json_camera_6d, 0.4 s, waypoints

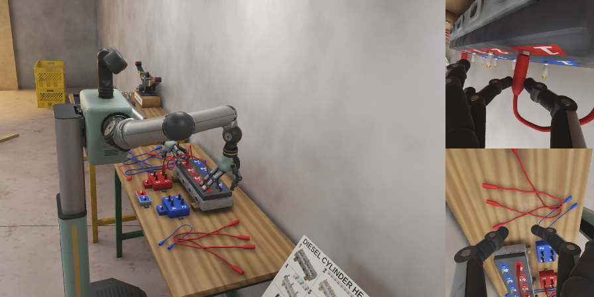R 15 161 1545, -9 92 37, -94 4 -34, 33, tips 0 -26 145, 23 102 129, 0 25 146, -23 102 129. L -204 47 2129, 79 59 -15, 33 -22 92, 13, tips 0 14 143, 23 -78 145, 0 -17 146, -23 -77 145. Base. Camera 1026, 9 -92 -38
{"right": {"position": [0.015, 0.161, 1.545], "rotation": [0.330, 0.382, -0.863, -0.939, 0.043, -0.341], "gripper": 0.033, "thumb": [0.000, -0.026, 0.145], "index": [0.023, 0.102, 0.129], "middle": [0.000, 0.025, 0.146], "ring": [-0.023, 0.102, 0.129]}, "left": {"position": [-0.204, 0.047, 2.129], "rotation": [-0.513, 0.777, 0.366, 0.329, -0.215, 0.919], "gripper": 0.013, "thumb": [0.000, 0.014, 0.143], "index": [0.023, -0.078, 0.145], "middle": [0.000, -0.017, 0.146], "ring": [-0.023, -0.077, 0.145]}, "base": [0.000, 0.000, 0.000]}

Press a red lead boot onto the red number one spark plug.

{"right": {"position": [0.016, 0.161, 1.546], "rotation": [0.330, 0.383, -0.863, -0.939, 0.042, -0.341], "gripper": 0.033, "thumb": [0.000, -0.027, 0.144], "index": [0.023, 0.102, 0.130], "middle": [0.000, 0.025, 0.146], "ring": [-0.023, 0.102, 0.129]}, "left": {"position": [-0.204, 0.051, 2.130], "rotation": [-0.518, 0.773, 0.367, 0.329, -0.217, 0.919], "gripper": 0.019, "thumb": [0.000, 0.020, 0.144], "index": [0.023, -0.082, 0.143], "middle": [0.000, -0.021, 0.146], "ring": [-0.023, -0.081, 0.143]}, "base": [0.000, 0.000, 0.000]}
